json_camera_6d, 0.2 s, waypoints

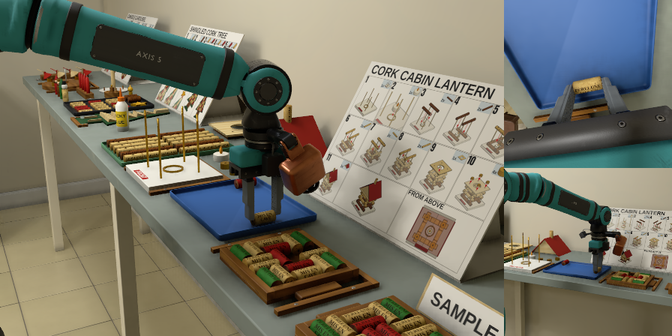R 20 75 1063, 0 95 31, 89 -15 44, 43. Camera 431, 0 -95 -31
{"arm": {"position": [0.020, 0.075, 1.063], "rotation": [-0.464, -0.273, 0.843, 0.886, -0.148, 0.439], "gripper": 0.043}}

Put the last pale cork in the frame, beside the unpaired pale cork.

{"arm": {"position": [0.019, 0.064, 1.060], "rotation": [-0.464, -0.273, 0.843, 0.886, -0.149, 0.439], "gripper": 0.040}}
